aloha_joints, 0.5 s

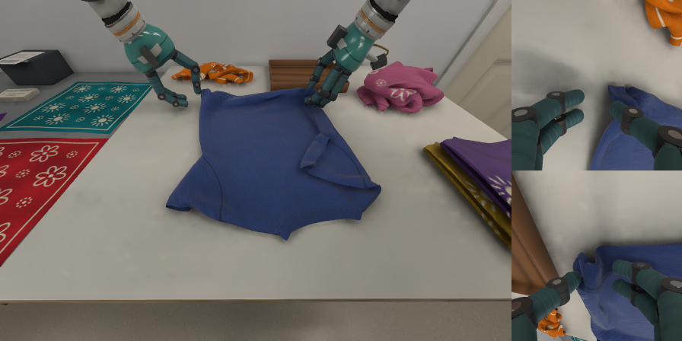R joints 71 42 -67 64 -91 54 31, 623 -138 839, 27 37 -89, -96 5 -27, 33, tips 0 -26 145, 12 24 147, -12 24 147. L joints 72 44 -70 63 -89 52 -42, 628 164 834, 28 -35 -89, 27 -86 43, 26, tips 0 22 145, 12 -21 147, -12 -21 147. Torso joints 487. Base. Head 0 48. Camera 187 0 1042, 67 0 -74, 0 -100 0
[1.248, 0.768, -1.216, 1.097, -1.548, 0.915, -0.737, 0.21, 0.000, 0.022, 0.145, 0.012, -0.021, 0.147, -0.012, -0.021, 0.147, 1.241, 0.732, -1.170, 1.115, -1.588, 0.944, 0.533, 0.26, 0.000, -0.026, 0.145, 0.012, 0.024, 0.147, -0.012, 0.024, 0.147, 0.487, 0.000, 0.000, 0.000, 0.001, 0.838]

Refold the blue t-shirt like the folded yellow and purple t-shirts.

[1.289, 0.787, -1.238, 1.128, -1.562, 0.979, -0.654, 0.27, 0.000, 0.026, 0.146, 0.012, -0.025, 0.147, -0.012, -0.025, 0.147, 1.279, 0.752, -1.187, 1.148, -1.597, 1.004, 0.579, 0.32, 0.000, -0.030, 0.145, 0.012, 0.028, 0.147, -0.012, 0.028, 0.147, 0.487, 0.000, 0.000, 0.000, 0.001, 0.838]
